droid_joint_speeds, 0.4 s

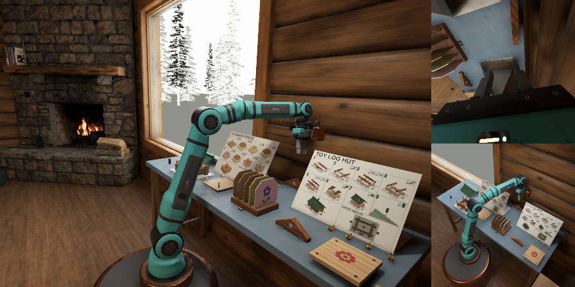R joints 18 14 76 -13 95 75, 730 -268 230, -16 -18 -97, 99 -8 -15, 44. Base. Camera -448 -938 540, 63 74 -21, 76 -64 3

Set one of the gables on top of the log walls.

[0.01, 0.00, 0.31, 0.34, -0.47, 0.13, 0.60, 0.000, 0.000, 0.000]
